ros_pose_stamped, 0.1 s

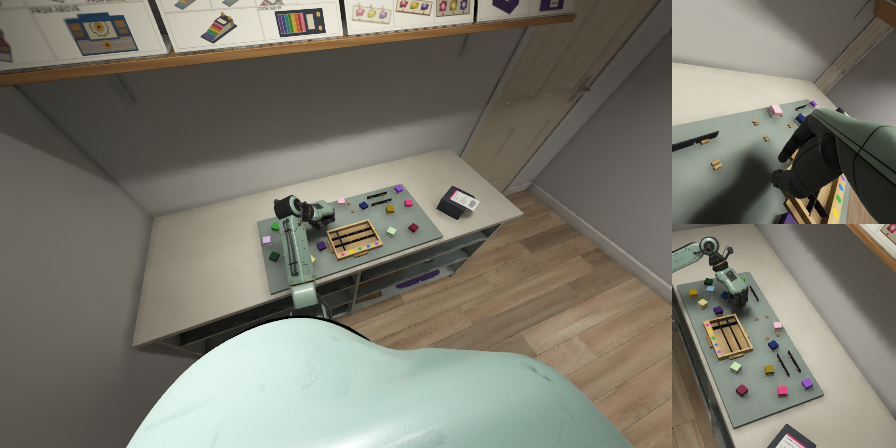R 634 -244 83, 2 -7 -100, 31 -95 7, 5, tips 19 39 148, 21 74 150, 8 52 90, -14 48 80. Base. Camera 96 -34 826, 54 -28 -79, -46 -89 0
pose: {position: {x: 0.6341, y: -0.2444, z: 0.0830}, orientation: {x: 0.987, y: 0.156, z: 0.003, w: 0.037}}
gripper: {position: 0.0054}
thumb: {thumb_x: 0.0195, thumb_y: 0.0385, thumb_z: 0.1485}
index: {index_x: 0.0212, index_y: 0.0738, index_z: 0.1503}
middle: {middle_x: 0.0083, middle_y: 0.0522, middle_z: 0.0897}
ring: {ring_x: -0.0135, ring_y: 0.0482, ring_z: 0.0796}
base: {forward: 0.0000, left: 0.0000, turn_left: 0.000}

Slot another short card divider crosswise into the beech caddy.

pose: {position: {x: 0.6558, y: -0.2319, z: 0.0829}, orientation: {x: 0.971, y: 0.237, z: 0.009, w: 0.039}}
gripper: {position: 0.0062}
thumb: {thumb_x: 0.0196, thumb_y: 0.0383, thumb_z: 0.1485}
index: {index_x: 0.0211, index_y: 0.0740, index_z: 0.1503}
middle: {middle_x: 0.0083, middle_y: 0.0522, middle_z: 0.0898}
ring: {ring_x: -0.0135, ring_y: 0.0482, ring_z: 0.0797}
base: {forward: 0.0001, left: 0.0000, turn_left: 0.000}
